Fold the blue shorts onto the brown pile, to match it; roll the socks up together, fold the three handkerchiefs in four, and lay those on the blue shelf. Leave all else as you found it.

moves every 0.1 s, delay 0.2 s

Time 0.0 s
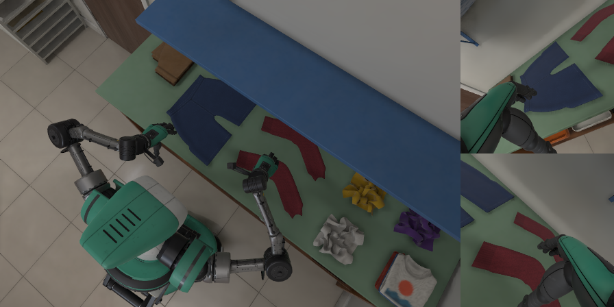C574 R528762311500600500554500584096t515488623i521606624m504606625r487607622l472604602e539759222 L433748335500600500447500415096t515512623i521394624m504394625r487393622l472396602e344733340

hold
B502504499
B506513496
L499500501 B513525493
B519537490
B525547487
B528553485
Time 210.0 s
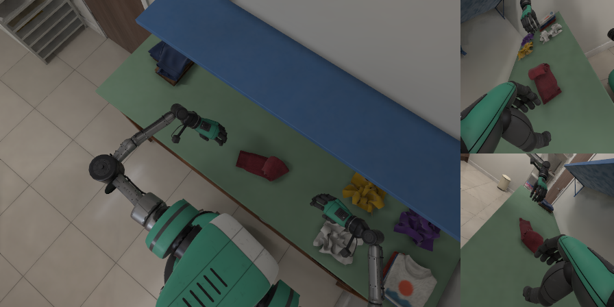C574 R586769272479596520435471570056t515512624i521582625m504582625r488582622l472584609e601736164 L478772346515599495407516533051t515486624i521421625m504420625r487420622l472418609e389728304

R496500513503497501500e503502514 L484496505500499501500
R498500506e501502507 L492498503
R499500502 L497500501
hold
L500500499
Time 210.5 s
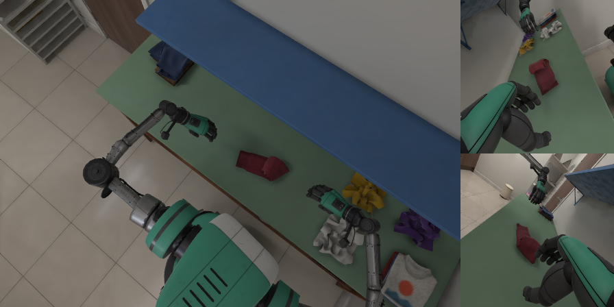C574 R583769280475594523431466564056t515512624i521582625m504582625r488582622l472584609e603738173 L469770349514599495406515531051t515486624i521421625m504420625r487420622l472418609e386725300

hold
Rt516509501i501510500m500504501r500501500
Rt541528494i502529495m500522502r499511500l499503499
Rt552551478i504549481m500544496r498532496l495514495
Rt537566461i505546475m501558481r496550485l491524489
Rt497568454i503526483m501546476r496544481l490529483
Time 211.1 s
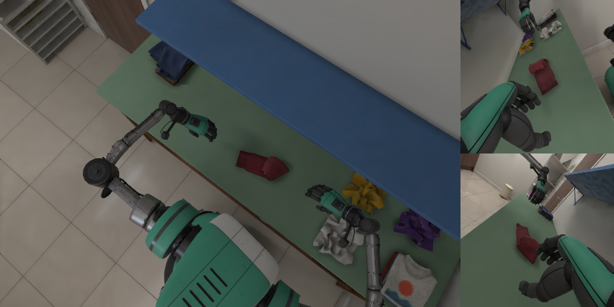C574 R583769280475594523431466564056t534521625i522595625m504590627r487585622l472585609e603738173 L469770349513599495406514531051t515486624i521421625m504420625r487420622l472418609e386725300

Rt484544469i501510491r498523486l493522483
Rt485521485i501506494m500509491r499510491l497513488
Rt495505497r499507493l499506493
R500500501t498501500l499503497
R497503506500499501500i500501499
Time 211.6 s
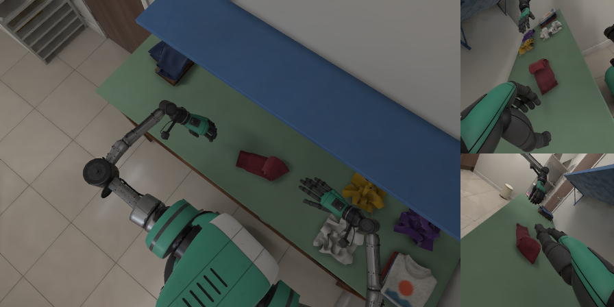C574 R583769280475594523431466564029t558603574i526641600m504652603r483639603l461620589e603738173 L469770349513599495406514531051t515486624i521421625m504420625r487420622l472418609e386725300

R493506513501499501500
R488510520502498502500r500500499
R485514525502497502500i500499500
R483517527502497502500
R483518526502497502500i500500499
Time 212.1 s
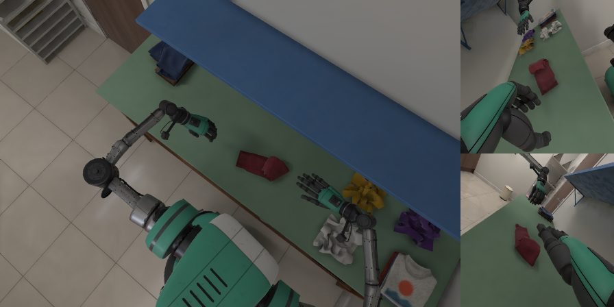C574 R580772286472593524431463562030t555604574i527644597m504653602r482645598l460623585e604741181 L469770349513599495406514531051t515486624i521421625m504420625r487420622l472418609e386725300

R483518523503497503500i500501499e499509523
R483519522503497503500e498510522
R483520521502498502500
R482521519502498502500
R482521518503497503500
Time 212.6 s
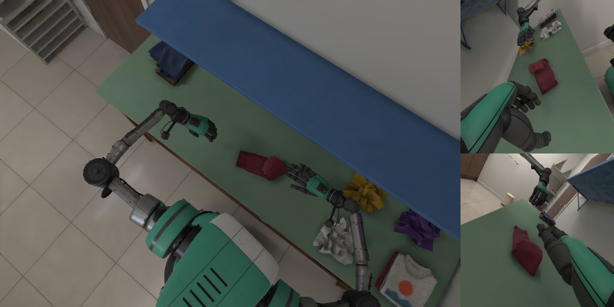C574 R572780298467591526429458557030t556604574i527644596m504653602r482645597l460623585e604746191 L469770349513599495406514531051t515486624i521421625m504420625r487420622l472418609e386725300

R482522517503497503500
R482522515502497503500
R482523514502497502500
R481524513503497502500
R481525511503497503500e489515515
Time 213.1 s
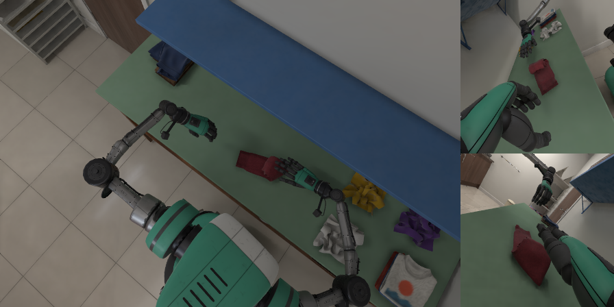C574 R563792307462588527429453552030t556604574i527644596m504653602r482645597l460623585e600754202 L469770349513599495406514531051t515486624i521421625m504420625r487420622l472418609e386725300

R485524508
R490522505501498501500
R494519502
R497513502
R499507501
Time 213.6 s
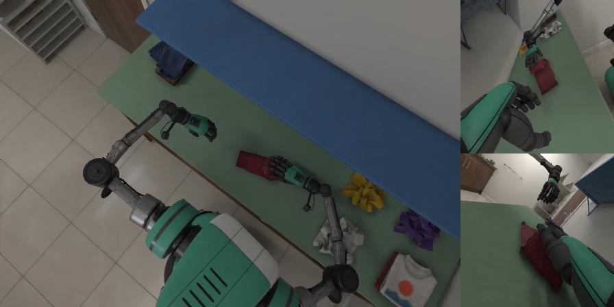C574 R555804312457586528428449547030t556604574i527644596m504653602r482645597l460623585e595762209 L469770349513599495406514531051t515486624i521421625m504420625r487420622l472418609e386725300

R500502500
hold
hold
R497500501
R493500502500499500500
R489500504500497500500
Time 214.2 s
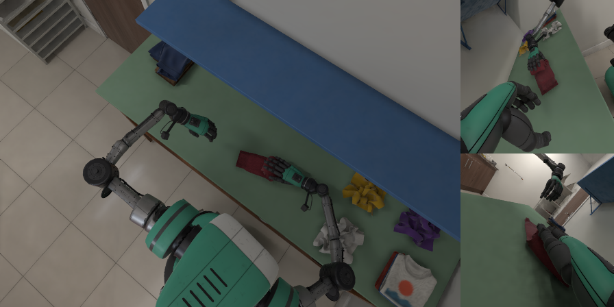C574 R554808313457586528428449546030t556604574i527644596m504653602r482645597l460623585e594764210 L469770349513599495406514531051t515486624i521421625m504420625r487420622l472418609e386725300

R487500505500496500500
R485500505500496500500
R484500505500496500500
R485500505500496500500e495499511
R485500505501496500500e495499511
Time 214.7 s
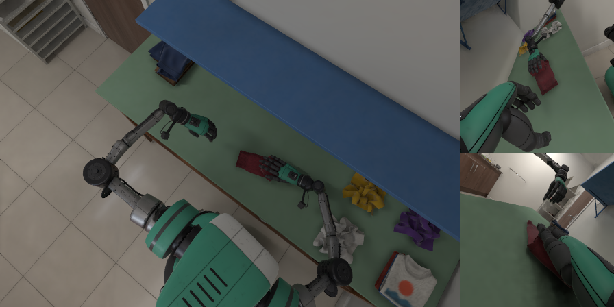C574 R548808315455586526426449543030t556604574i527644596m504653602r482645597l460623585e592764214 L469770349513599495406514531051t515486624i521421625m504420625r487420622l472418609e386725300

R485499505501496500500e495500511
R485499505500497501500e494501511
R485500505500497500500
R485500504500497500500
R484500504500496500500
